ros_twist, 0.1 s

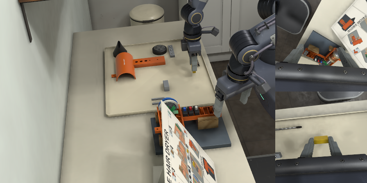R 373 -214 815, -1 0 -100, 1 100 0, 37. L 344 277 977, 9 -18 -98, 88 47 0, 90. Base. Camera 617 1322 1810, -1 -81 -58, -99 7 -9

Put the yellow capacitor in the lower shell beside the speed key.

right_twist: {linear: {x: 0.008, y: 0.191, z: 0.051}, angular: {x: 0.00, y: 0.00, z: 0.00}}
right_gripper: {position: 0.032}
left_twist: {linear: {x: 0.000, y: 0.000, z: 0.000}, angular: {x: 0.00, y: 0.00, z: 0.00}}
left_gripper: {position: 0.090}
cmd_vel: {linear: {x: 0.000, y: 0.000}, angular: {z: 0.00}}
